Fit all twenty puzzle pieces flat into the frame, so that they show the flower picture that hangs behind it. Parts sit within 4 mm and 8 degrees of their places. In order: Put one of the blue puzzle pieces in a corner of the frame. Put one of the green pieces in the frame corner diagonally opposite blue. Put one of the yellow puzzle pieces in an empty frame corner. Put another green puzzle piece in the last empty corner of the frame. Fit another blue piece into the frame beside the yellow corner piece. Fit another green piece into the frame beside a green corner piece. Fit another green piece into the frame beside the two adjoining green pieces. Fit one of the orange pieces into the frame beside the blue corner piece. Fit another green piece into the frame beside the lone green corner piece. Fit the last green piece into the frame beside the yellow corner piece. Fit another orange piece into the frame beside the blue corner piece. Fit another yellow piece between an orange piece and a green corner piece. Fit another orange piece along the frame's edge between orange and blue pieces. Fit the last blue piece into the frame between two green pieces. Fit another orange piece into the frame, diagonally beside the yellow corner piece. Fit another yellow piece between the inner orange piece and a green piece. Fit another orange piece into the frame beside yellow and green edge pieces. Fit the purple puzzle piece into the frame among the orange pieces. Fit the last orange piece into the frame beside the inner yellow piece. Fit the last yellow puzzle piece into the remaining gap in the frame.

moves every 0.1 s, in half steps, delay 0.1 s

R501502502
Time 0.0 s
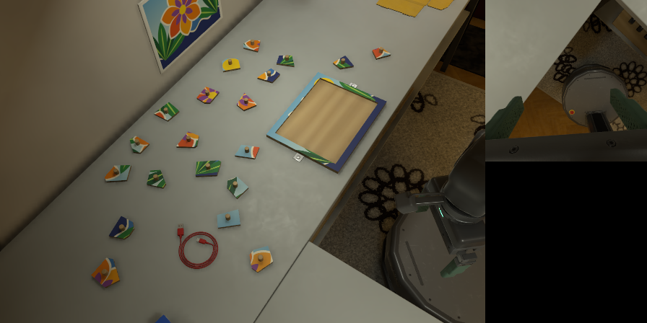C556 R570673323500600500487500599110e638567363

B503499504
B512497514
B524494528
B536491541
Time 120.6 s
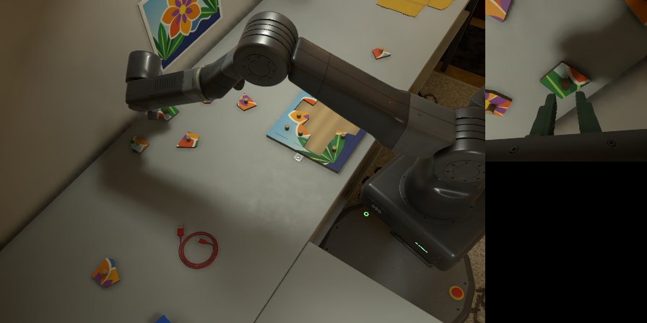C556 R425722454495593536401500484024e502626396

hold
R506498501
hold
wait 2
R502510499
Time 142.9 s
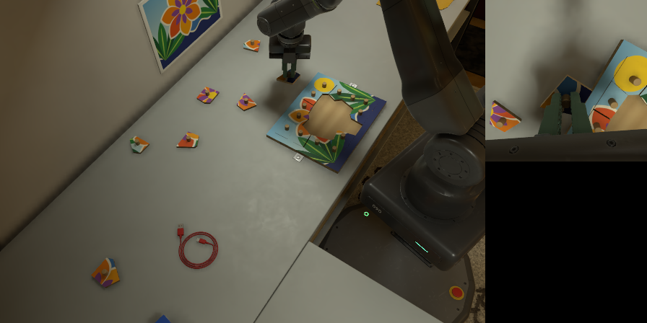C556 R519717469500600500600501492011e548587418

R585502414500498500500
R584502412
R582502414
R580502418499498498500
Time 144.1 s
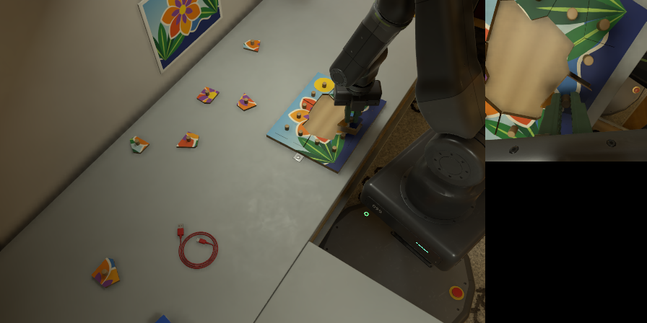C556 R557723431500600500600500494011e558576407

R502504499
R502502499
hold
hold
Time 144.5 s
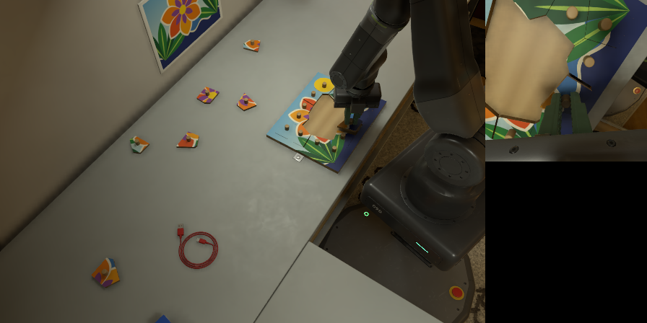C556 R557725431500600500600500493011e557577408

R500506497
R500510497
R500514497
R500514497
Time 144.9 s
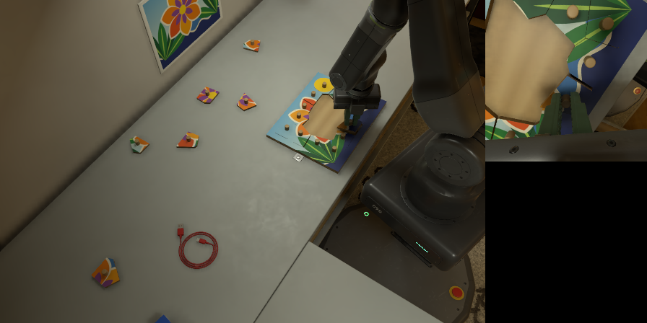C556 R557726431500600500600500493011e556578409

R502512496
R505510496
R505508496
R502508499
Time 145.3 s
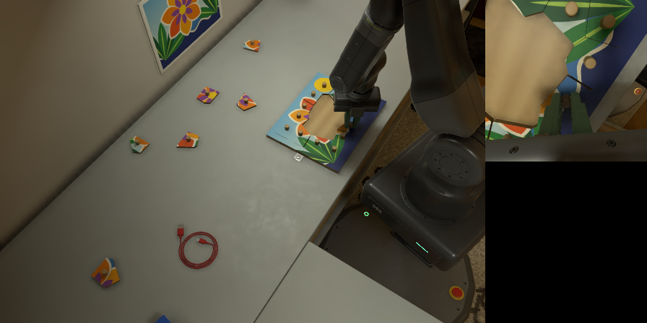C556 R558728431500600500600500494011e554580411

hold
hold
R500504497500500500513
hold
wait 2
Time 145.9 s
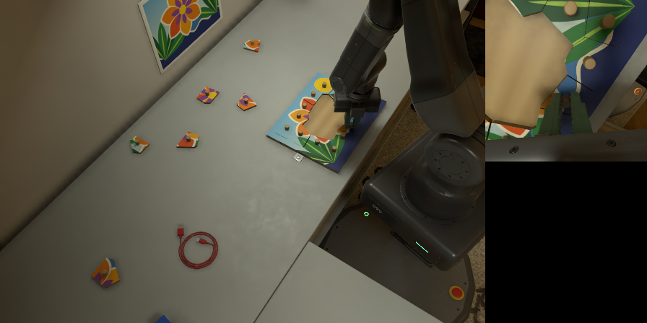C556 R558728431500600500600500493011e554580411

hold
hold
hold
R500494500
R500484500
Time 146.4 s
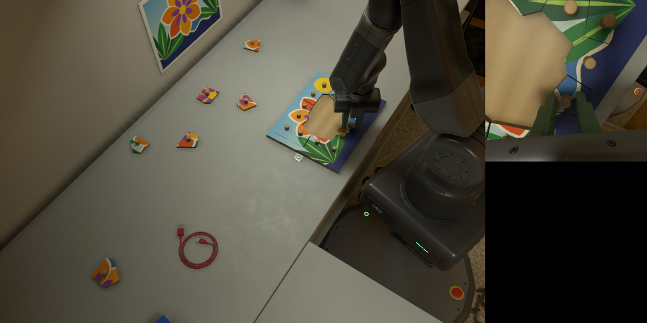C556 R558728431500600499600500494024e554581412

R498474501503498500500
R495464504503496500500
R485466519500490500500
R471474538500480500500
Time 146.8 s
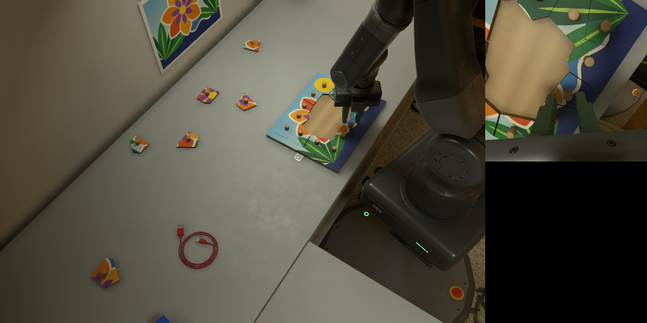C556 R557722432500600501600500496024e559576407

R455486560500470500500
R443496577500462500500
R435502589500458500500
R429502595500454500500
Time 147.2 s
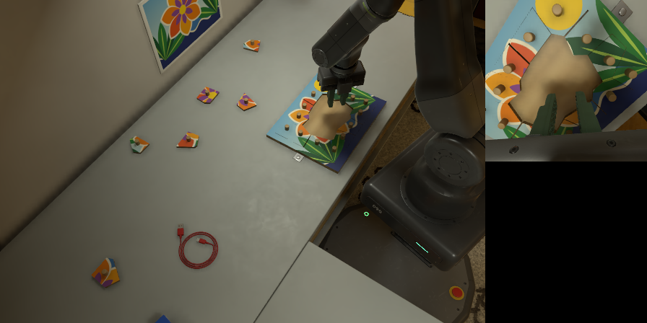C556 R546719446500600500598500519024e559577408

R428500596502452499500
R428500596502454499500
R428500596501454502500
R428500596501452502500
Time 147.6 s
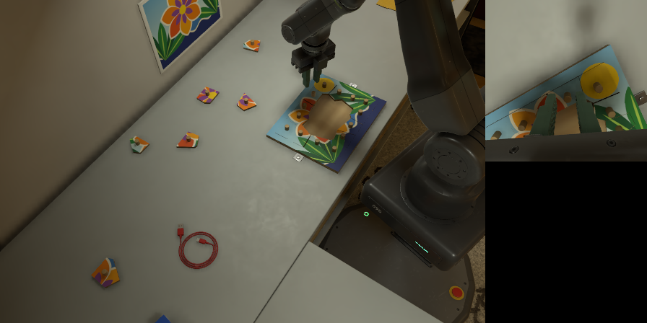C556 R531719467501600500586500552024e553584417

R428500596501452502500
R429502595500454500500
R429502595502454499500
R428500596503452500500
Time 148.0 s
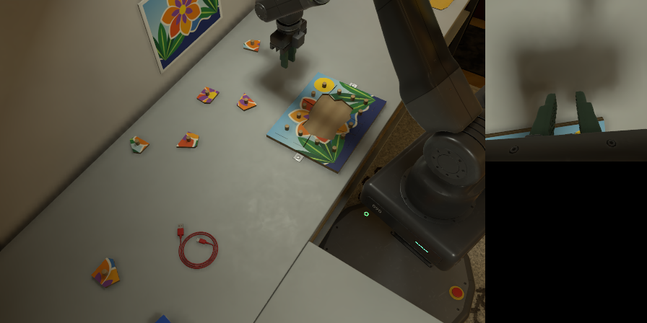C556 R516719488501600499562500578024e546595428

R428500596501452502500
R428500596501454502500
R431502591501456502500
R438502583501460502500
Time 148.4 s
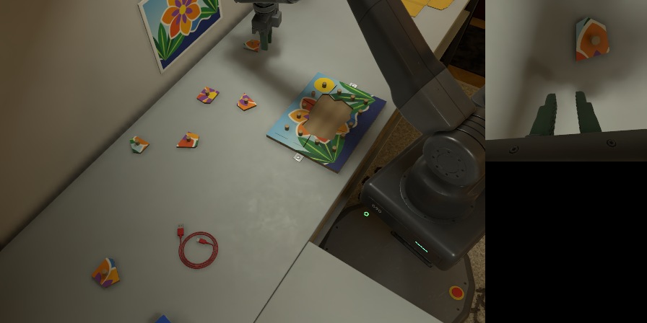C556 R500719509500600500532500595024e538610438

R452508565501468502500
R466514544503478500500
R481516525503486500500
R490514510
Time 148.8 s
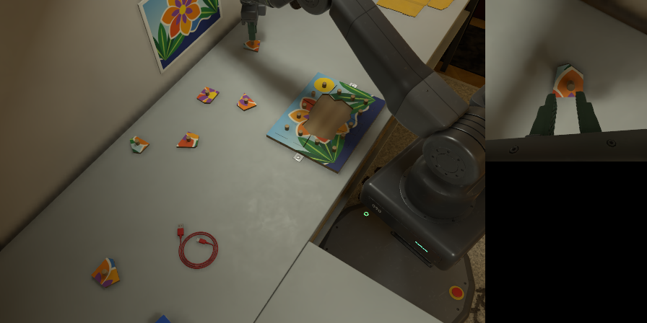C556 R491721522501600500511500599024e533628446

R497510502
hold
hold
hold
hold
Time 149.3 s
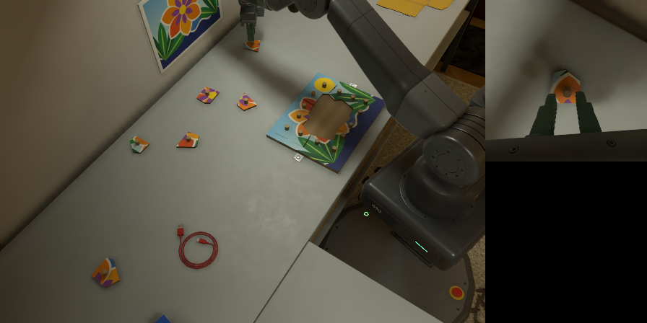C556 R490723523500600500509500600024e532631447

R502510499
R503520500
R503528500
R502530499
R500524497
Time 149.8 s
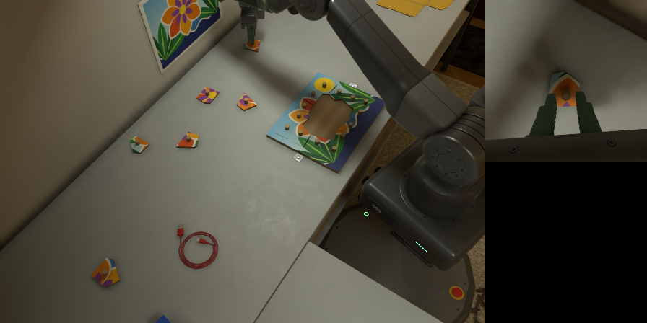C556 R490726523500600501509499600024e532633447

R500516497
hold
hold
R500500497500500500476
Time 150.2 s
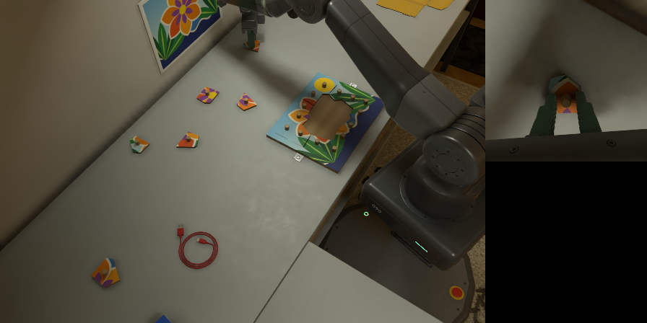C556 R490730523500600500509500600024e531635448

hold
hold
hold
hold
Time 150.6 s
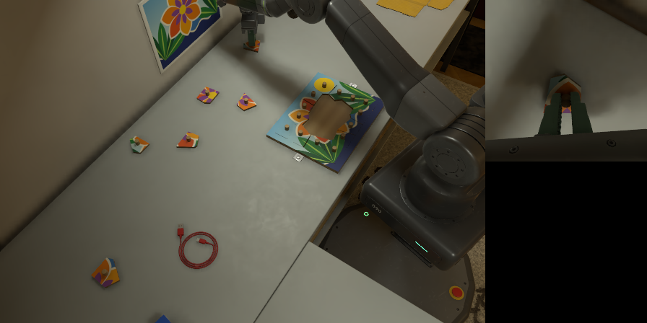C556 R490730523500600500509500600011e531635448

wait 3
R500490497
R500476497
R504462495500502500500
R509454488500508500500
R522456473500518500500
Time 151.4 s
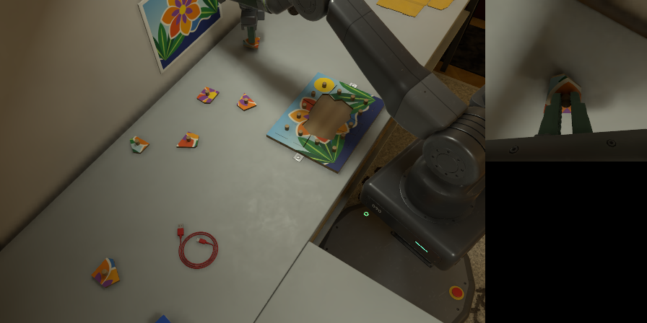C556 R491725523500600500510500600011e532632447

R534464456500530500500
R547478436500546500500
R560492421498556501500
R568500412497562500500
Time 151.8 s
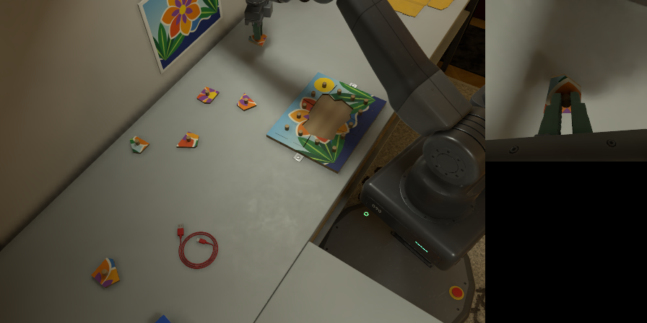C556 R497717515500600501532499595011e536617441

R571502409499566498500
R572502406500568500500
R572500406500568500500
R572500406499568498500
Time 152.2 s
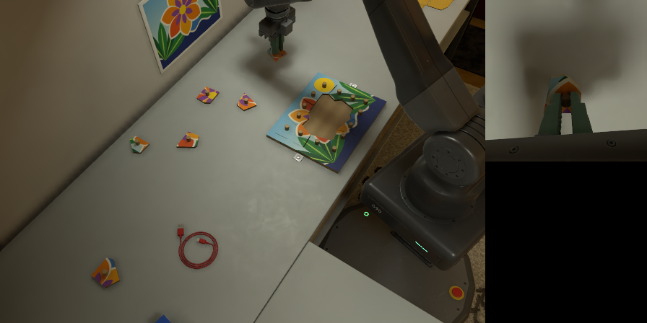C556 R512717496500600501572500569011e544599432

R572502406497568500500
R572502406498568501500
R572502406500566500500
R567502410499564498500
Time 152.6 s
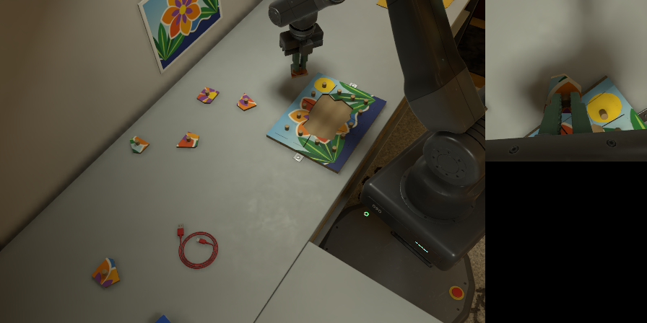C556 R527717476499600500597501526011e552587422

R563502418499560498500
R551506432499550498500
R538514448500538500500
R524524469500522500500
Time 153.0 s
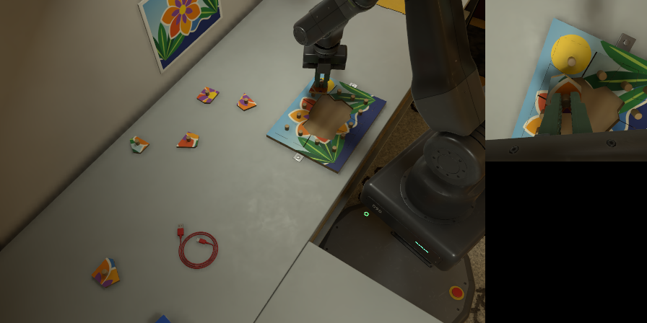C556 R541718459500600500598500483011e557580414

R512530483500510500500
R505530494
R500524497
R499512498500500500500
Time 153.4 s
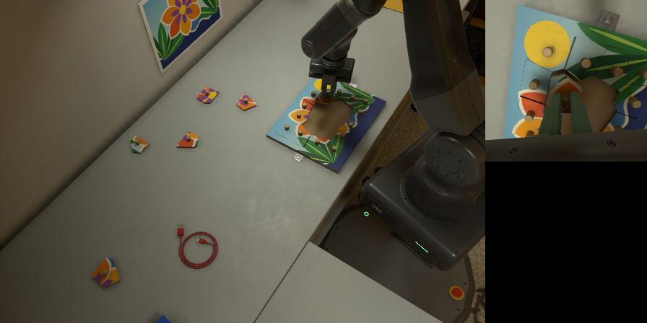C556 R544723454500600500596500472011e556582416

hold
hold
hold
R502504499
R502508499
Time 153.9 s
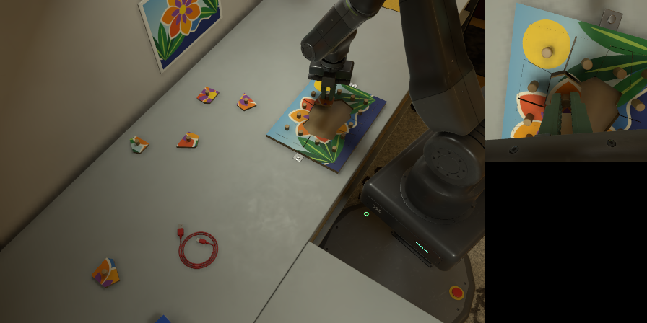C556 R544724454500600500596500472011e555583417

R502512499
R500512497
R499512498
R498510501
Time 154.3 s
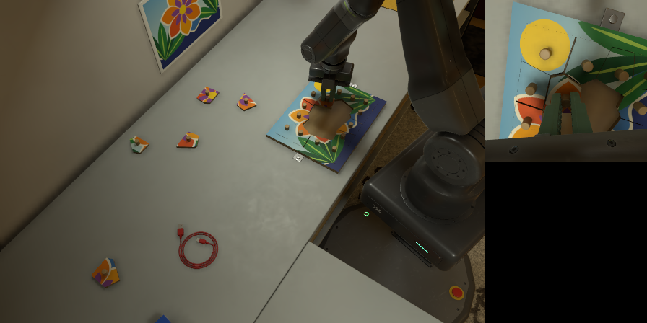C556 R544726454500600500596500472011e554584418

R498508501
R502508499
R500506497
hold
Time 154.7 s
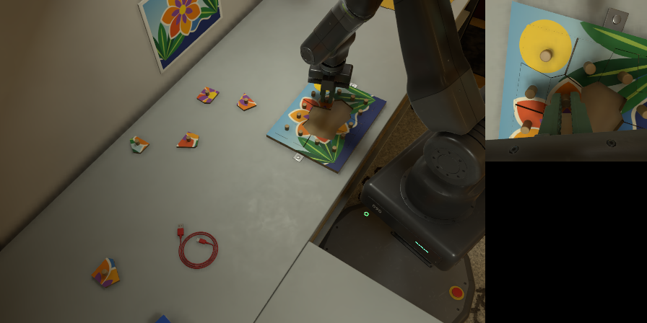C556 R544728455500600500596500472011e553585419

hold
R502502499500500500513
hold
hold
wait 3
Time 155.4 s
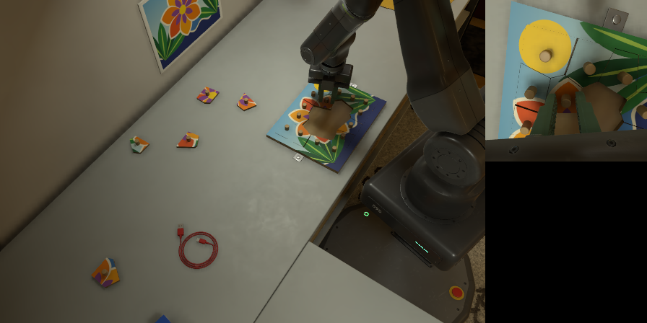C556 R544728455500600500596500472024e553585420

R500500497
R500492497
R499480498
R495468496
R486462495500496500500
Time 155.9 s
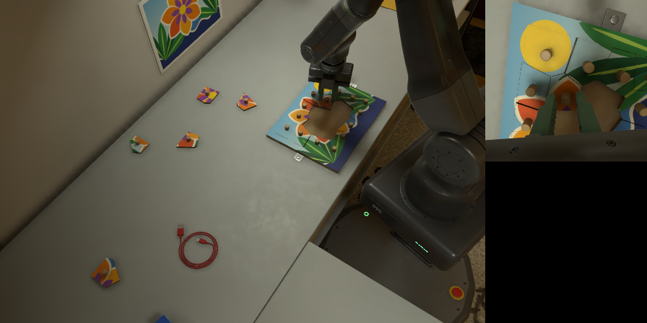C556 R544726455500600500596500472024e554584418

R468466492500490500500
R446476486503484500500
R420488481503474500500
R402498478503468500500
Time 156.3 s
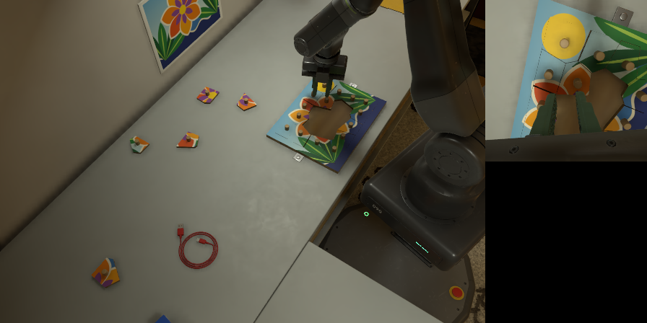C556 R537719453500600501598500478024e555580412

R389502474503464500500
R385502473503464500500
R382500472503462500500
R382500472503462500500
